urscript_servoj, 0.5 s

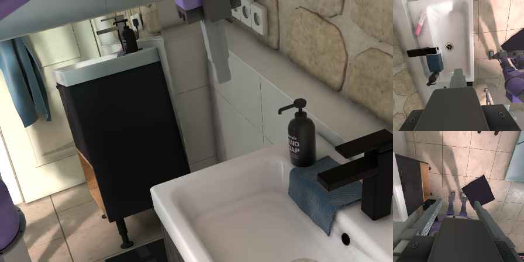R joints -27 19 46 -4 82 27, 413 20 349, 0 0 -100, 0 -100 0, 80. L joints 61 17 58 6 81 -61, 241 607 331, 1 9 -100, 0 -100 -9, 0. Torso joints 258. Camera 925 317 704, -80 28 -53, 39 91 -11
servoj([-0.4626, 0.3293, 0.8107, -0.0708, 1.4280, 0.4675]) # right
rq_move(0) # right
servoj([1.0675, 0.2906, 1.0114, 0.1027, 1.4101, -1.0695]) # left
rq_move(255) # left
set_torso([0.258])

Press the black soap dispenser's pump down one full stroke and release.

servoj([-0.4635, 0.3305, 0.8102, -0.0720, 1.4283, 0.4687]) # right
servoj([1.2579, 0.3898, 1.1210, 0.1094, 1.3822, -1.2589]) # left
rq_move(253) # left
